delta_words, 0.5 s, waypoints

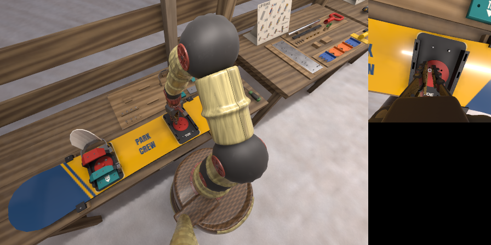R -51 803 454, 0 100 1, 69 0 73, 10. Base. Camera 867, 0 88 48, 100 0 0

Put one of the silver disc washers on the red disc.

R left 1 down 11 tipaway 0 close 10 B500500500
